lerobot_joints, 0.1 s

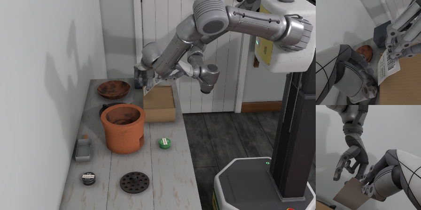R joints 49 28 -90 110 -51 -100 99, 580 -15 175, 89 -1 -46, 46 -1 89, 0, tips 17 42 134, 25 55 136, 6 56 135, -11 47 60. L joints 107 44 -133 100 26 6 80, 653 31 157, 2 -3 -100, -43 90 -4, 28, tips 15 -29 134, 26 -73 135, 7 -73 135, -11 -43 71. Torso joints 729. Base. Camera 656 1445 912, -3 -85 -52, -100 5 -2
{"right_j1.pos": 48.7, "right_j2.pos": 27.8, "right_j3.pos": -90.2, "right_j4.pos": 110.1, "right_j5.pos": -51.1, "right_j6.pos": -99.8, "right_j7.pos": 99.0, "right_grip.pos": 0, "right_thumb_x.pos": 17.2, "right_thumb_y.pos": 42.4, "right_thumb_z.pos": 133.8, "right_index_x.pos": 25.4, "right_index_y.pos": 54.5, "right_index_z.pos": 135.7, "right_middle_x.pos": 6.1, "right_middle_y.pos": 55.6, "right_middle_z.pos": 135.0, "right_ring_x.pos": -10.6, "right_ring_y.pos": 46.7, "right_ring_z.pos": 60.4, "left_j1.pos": 106.5, "left_j2.pos": 44.4, "left_j3.pos": -132.6, "left_j4.pos": 100.0, "left_j5.pos": 25.5, "left_j6.pos": 5.9, "left_j7.pos": 79.9, "left_grip.pos": 27, "left_thumb_x.pos": 15.0, "left_thumb_y.pos": -28.8, "left_thumb_z.pos": 133.9, "left_index_x.pos": 25.5, "left_index_y.pos": -72.7, "left_index_z.pos": 135.4, "left_middle_x.pos": 6.7, "left_middle_y.pos": -72.6, "left_middle_z.pos": 135.1, "left_ring_x.pos": -10.6, "left_ring_y.pos": -43.5, "left_ring_z.pos": 71.3, "t1.pos": 728.6, "forward.pos": 0.0, "left.pos": 0.0, "turn_left.pos": 0.0}

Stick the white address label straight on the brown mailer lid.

{"right_j1.pos": 48.5, "right_j2.pos": 25.9, "right_j3.pos": -90.0, "right_j4.pos": 108.7, "right_j5.pos": -50.9, "right_j6.pos": -99.6, "right_j7.pos": 98.5, "right_grip.pos": 0, "right_thumb_x.pos": 15.2, "right_thumb_y.pos": 51.5, "right_thumb_z.pos": 130.8, "right_index_x.pos": 23.8, "right_index_y.pos": 48.7, "right_index_z.pos": 133.5, "right_middle_x.pos": 5.9, "right_middle_y.pos": 52.4, "right_middle_z.pos": 133.6, "right_ring_x.pos": -10.6, "right_ring_y.pos": 46.0, "right_ring_z.pos": 60.7, "left_j1.pos": 106.5, "left_j2.pos": 44.3, "left_j3.pos": -132.6, "left_j4.pos": 99.9, "left_j5.pos": 25.5, "left_j6.pos": 5.9, "left_j7.pos": 79.9, "left_grip.pos": 27, "left_thumb_x.pos": 14.8, "left_thumb_y.pos": -28.6, "left_thumb_z.pos": 133.9, "left_index_x.pos": 25.7, "left_index_y.pos": -72.4, "left_index_z.pos": 135.5, "left_middle_x.pos": 6.6, "left_middle_y.pos": -72.3, "left_middle_z.pos": 135.1, "left_ring_x.pos": -10.6, "left_ring_y.pos": -43.1, "left_ring_z.pos": 71.6, "t1.pos": 728.7, "forward.pos": 0.0, "left.pos": 0.0, "turn_left.pos": 0.0}
